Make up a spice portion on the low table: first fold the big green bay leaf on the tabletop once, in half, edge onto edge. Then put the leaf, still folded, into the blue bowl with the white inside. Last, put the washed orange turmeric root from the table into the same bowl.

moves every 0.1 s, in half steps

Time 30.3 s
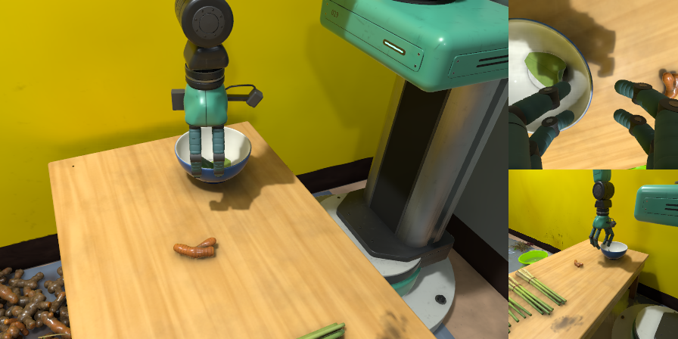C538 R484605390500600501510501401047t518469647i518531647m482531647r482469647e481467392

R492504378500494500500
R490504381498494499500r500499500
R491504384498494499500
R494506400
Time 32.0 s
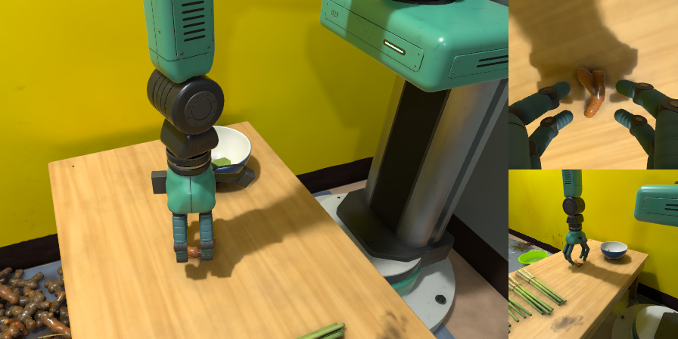C538 R481621359500600500513500401048t518468647i518532647m482532647r482468647e488483364

R500526500
hold
R500500500
hold
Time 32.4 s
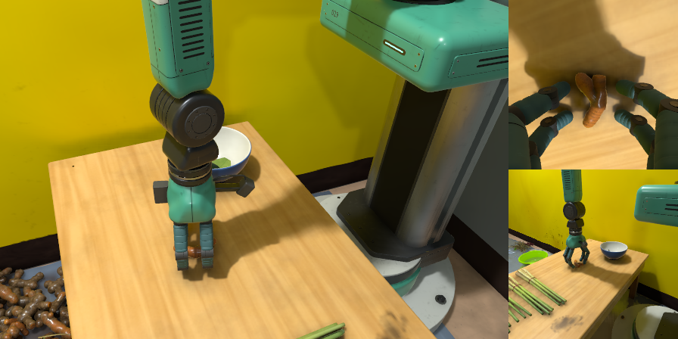C538 R481624359500600500513500401048t518468647i518532647m482532647r482468647e487486363

hold
hold
Rt500505500i500495500m500495500r500505500
hold
Rt500505500i500495500m500495500r500505500
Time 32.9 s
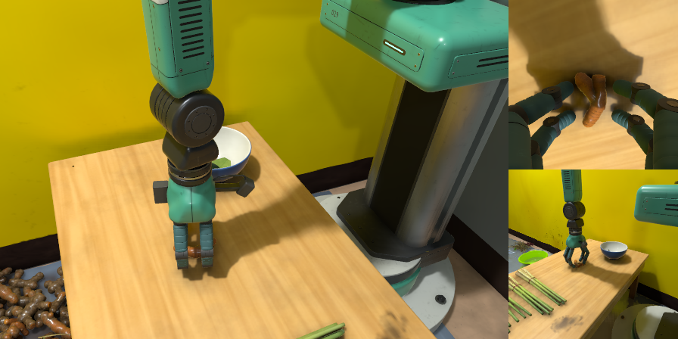C538 R481624359500600500513500401040t518473647i518528647m482528647r482472647e487486363

Rt500506500i500495500m500495500r500505500
Rt500505500i500495500m500495500r500505500
Rt500506500i500494500m500495500r500505500
Rt500505500i500494500m500495500r500505500
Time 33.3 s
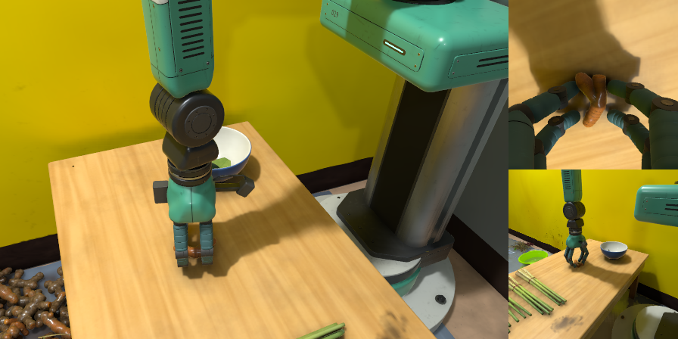C538 R481624359500600500513500401028t518479647i518523647m482523647r482477647e487486363

Rt500505500i500494500m500495500r500505500
Rt500500499i500499500m500495500r500505500
Rt500500499i500500499m500495500r500505500
Rm500495500r500506500
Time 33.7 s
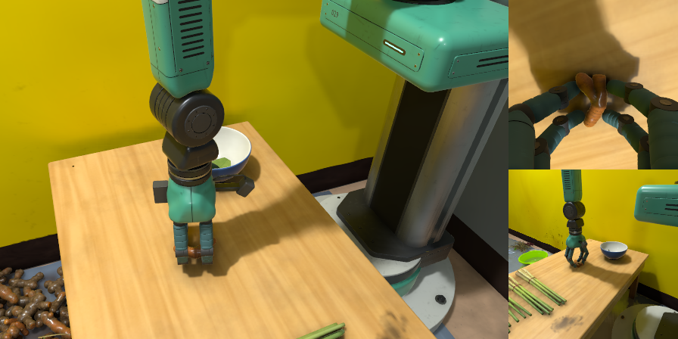C538 R481624359500600500513500401027t518479647i518522647m482517647r482482647e487486363

Rm500495500r500501500
Ri500497499m500498499r500502499
Rt500505499i500491498m500492497r500509497
Rt500510497i500485495m500487494r500516494
Ri500485495m500486494
